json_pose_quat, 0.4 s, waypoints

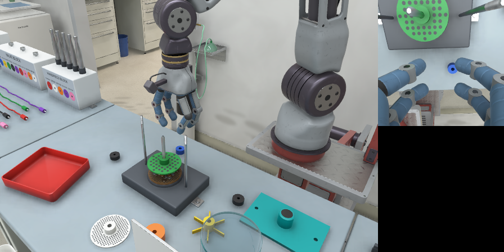R 627 -210 136, 0 -1 -100, 2 -100 1, 35, tips 19 -26 147, 18 26 147, -18 26 146, -18 -25 147. Base. Camera 1080 207 511, -65 -54 -53, -64 77 0
{"arm": {"position": [0.627, -0.210, 0.136], "rotation": [0.003, 1.000, 0.009, -0.002], "gripper": 0.035, "thumb": [0.019, -0.026, 0.147], "index": [0.018, 0.026, 0.147], "middle": [-0.018, 0.026, 0.146], "ring": [-0.018, -0.025, 0.147]}, "base": [0.000, 0.000, 0.000]}

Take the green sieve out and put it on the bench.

{"arm": {"position": [0.681, -0.185, 0.175], "gripper": 0.036, "thumb": [0.019, -0.027, 0.147], "index": [0.018, 0.025, 0.147], "middle": [-0.018, 0.025, 0.146]}}
